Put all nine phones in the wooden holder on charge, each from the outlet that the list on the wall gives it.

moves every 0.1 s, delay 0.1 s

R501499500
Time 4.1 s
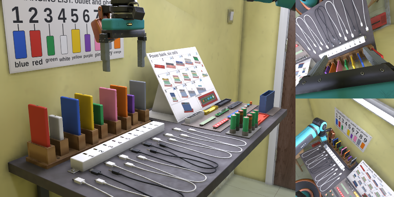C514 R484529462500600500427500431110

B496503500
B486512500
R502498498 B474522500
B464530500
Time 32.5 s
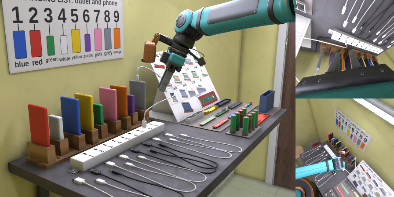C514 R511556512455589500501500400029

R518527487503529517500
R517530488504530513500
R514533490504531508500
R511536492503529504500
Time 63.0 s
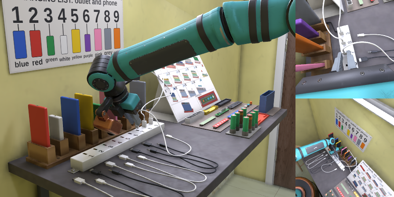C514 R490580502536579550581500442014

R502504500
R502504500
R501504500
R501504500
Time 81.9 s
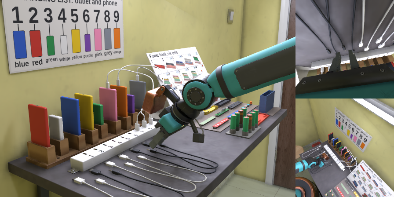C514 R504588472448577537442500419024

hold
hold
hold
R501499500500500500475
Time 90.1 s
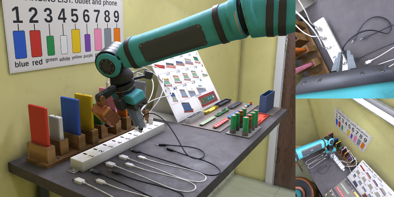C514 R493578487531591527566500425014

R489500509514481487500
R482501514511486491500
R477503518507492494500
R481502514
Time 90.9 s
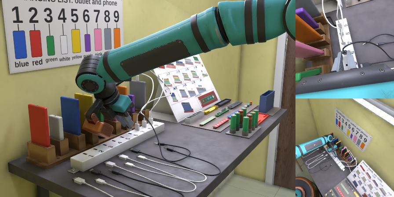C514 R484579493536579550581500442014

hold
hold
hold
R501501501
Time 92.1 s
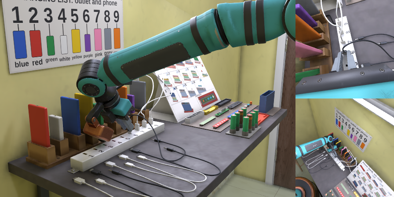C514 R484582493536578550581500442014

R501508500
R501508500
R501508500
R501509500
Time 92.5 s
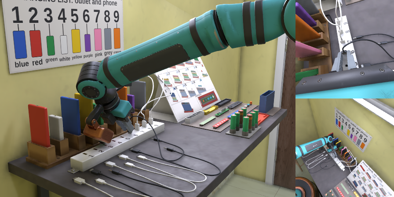C514 R484583493536578551581500442014

R501509500
hold
hold
hold
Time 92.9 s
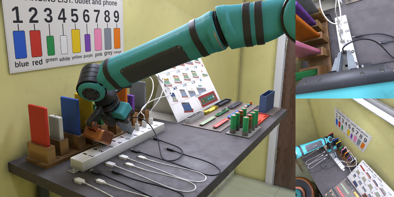C514 R484584493536578551581500442014

hold
hold
hold
hold
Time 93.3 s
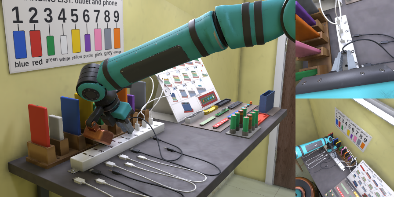C514 R484584493537578551581500442014

R501502501
R501498501498500501514
R501497501
hold
hold
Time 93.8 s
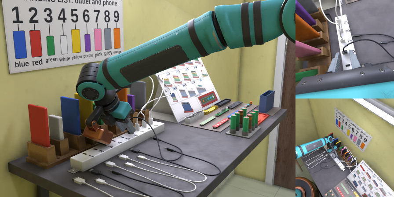C514 R484584494537578550581500442028

R501496498
R498485490499500501500
R496474482497500502500
R500471481489501508500
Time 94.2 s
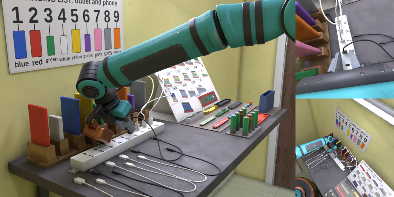C514 R483582493536579550581500442028

R507476487480504515494
R513484494476510520500
R515488499476516521500
R514492501479522520500
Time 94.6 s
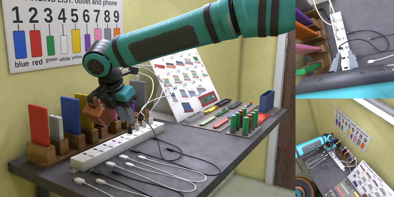C514 R484574487528589536580500439022

R514494503482526519500
R514496504486528519500
R515497504488528520500
R516497505490528521500
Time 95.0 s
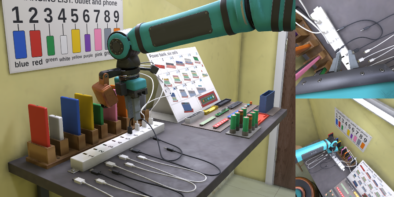C514 R489572488507600504556500417022

R517498506491528522500
R517499506493528522500
R517500506495529523500
R517501506498529523500
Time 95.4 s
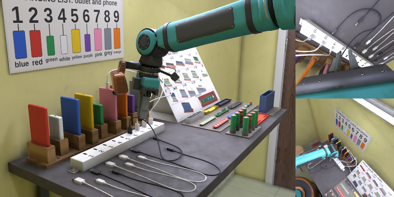C514 R495572490480598495524500403022

R517502507500528523500
R517503507503528522500
R517505507504529520500
R515506506505531517500
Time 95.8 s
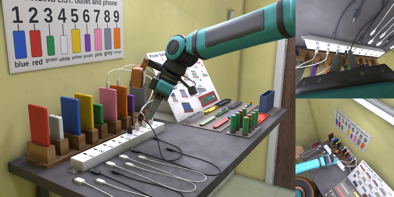C514 R501573493453588505488499401022

R514507506505531513500
R512509505505528508500
R510511505504525504500
R507515505502521501500
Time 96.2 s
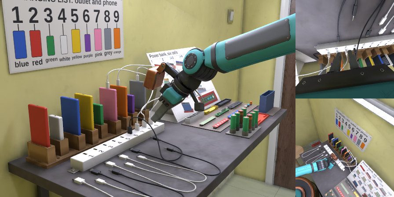C514 R505575495444578527456499410022

R504518505501518500500
R502514503
R501506501501505499500
hold
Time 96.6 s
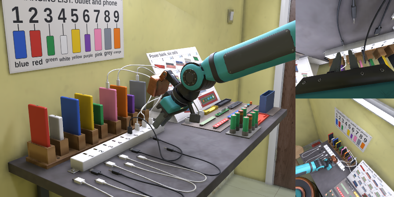C514 R507581497452577543433500425022

hold
R501499499500500500500
R500500499500499501500
R498504499503496504500
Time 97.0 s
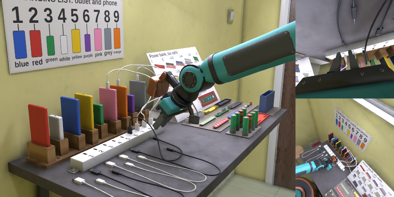C514 R508582497453577544432501426022

R495509500506492507500
R495511501507491508500
R497510501506492508500
R498508500505493507500
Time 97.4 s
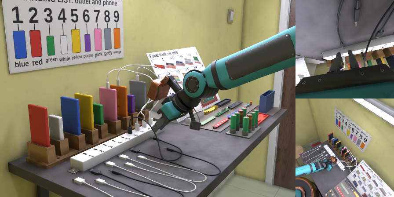C514 R506585497445571543438500421022

R499507500504494506500
R499506500504495505500
R499507500503496505500
R499510500502497503500
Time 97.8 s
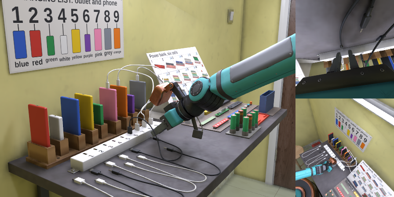C514 R505587498437565543444500417022

R499512500501498502500
R500510500501499501500
hold
hold
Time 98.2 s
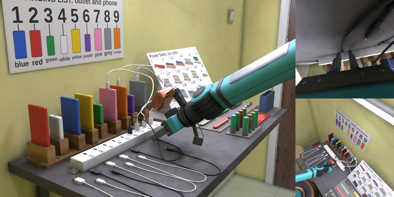C514 R505591498433562542447500415022

hold
hold
R500499499500500500477
hold
hold
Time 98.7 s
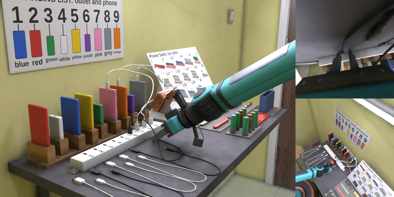C514 R505592498433561542447500415016

hold
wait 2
R501486500500498500500
R501473500500496500500
R500461502499488499500
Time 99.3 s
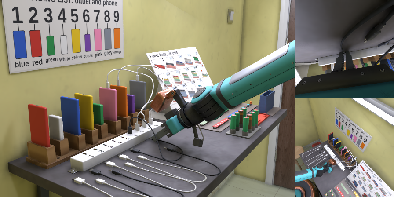C514 R505591498433561542447500415007

R500460503498479497500
R499464505498473494500
R500470504497471492500
R499476504497470489500
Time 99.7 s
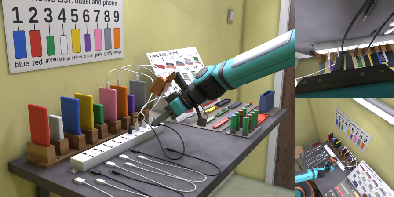C514 R505578499428564526467500406007

R500480505498470487500
R499482505499471485500
R500483505500472484500
R499484505502472483500
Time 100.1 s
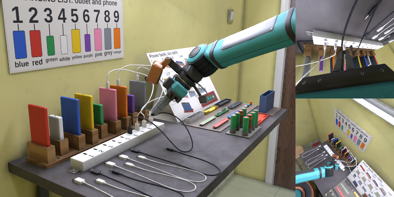C514 R504570501434575499503501400007

R499485506503472483500
R499486506505473483500
R499486506506473484500
R499487506508473485500
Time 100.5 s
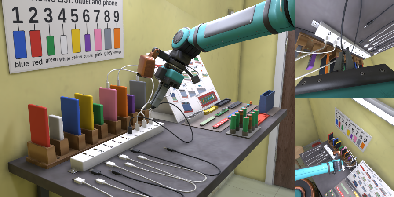C514 R504566503452586484533501405007

R498488507509472485500
R498489508510472486500
R498489508511473487500
R499489509512473488500
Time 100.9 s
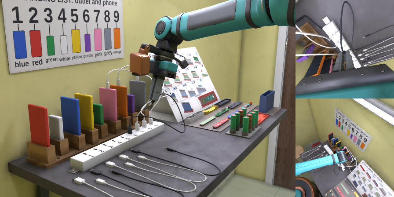C514 R504561506478596481566500425007

R499490509514473489500
R499491510515473491500
R498491510515473492500
R498492510516473493500
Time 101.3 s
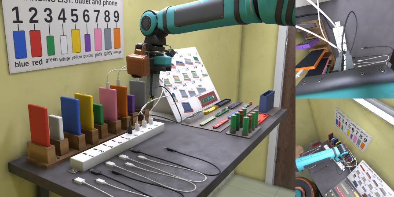C514 R503558510496600493587500451007

R497493511517473494500
R497493512518473496500
R496493513519474498500
R494494515520476499500
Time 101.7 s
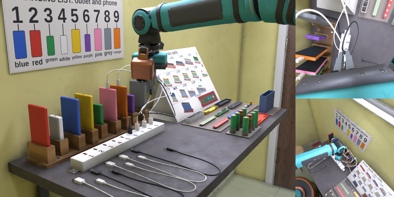C514 R502556513503599511598499480007

R491495517523479500500
R486495522526484502500
R481496525528489504500
R474498527523494504500
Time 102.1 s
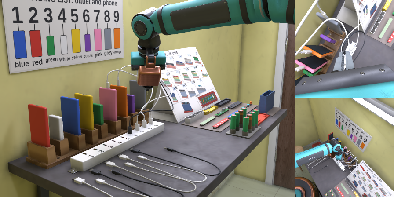C514 R498554520496591540599499511007

R472500525516497503500
R479501518508499502500
R490500508504500501500
R499498501
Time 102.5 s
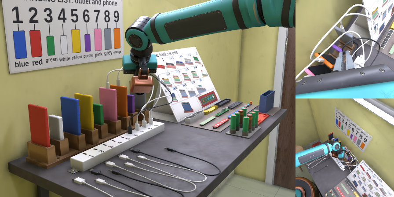C514 R489554529491580559599499516007

hold
hold
hold
hold
R494500505
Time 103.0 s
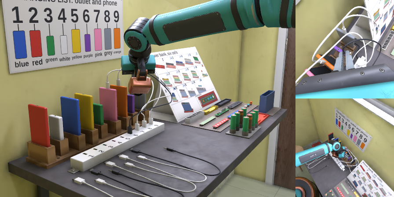C514 R489554530490579560599500516007

R487501509
R482503513
R483503512
R488502508
